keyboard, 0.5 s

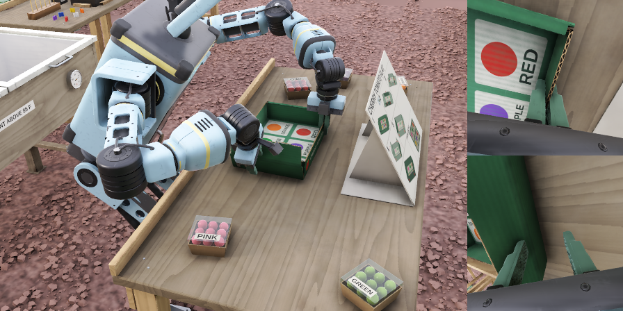R 33 759 1176, 18 85 49, -28 52 -81, 49. L 259 807 1422, -3 100 -1, 94 3 -33, 3. Base. Camera 1636, -2 53 85, 100 4 0

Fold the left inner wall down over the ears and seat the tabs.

R> d15 f8 w51 k8 j3 z6 L> x3
